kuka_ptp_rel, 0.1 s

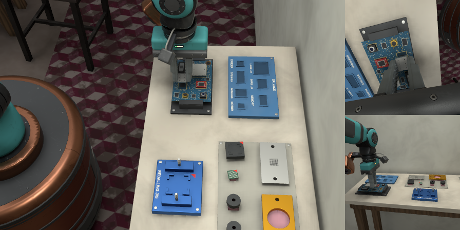R joints -17 1 110 0 69 -98, 620 169 54, 0 0 -100, -91 -42 0, 18. Camera 990 -457 799, -34 54 -77, 87 49 -5

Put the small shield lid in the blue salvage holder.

PTP_REL {A1 -0.30, A2 1.34, A3 -1.50, A4 -0.01, A5 0.20, A6 0.05}
GRIP(0.0)
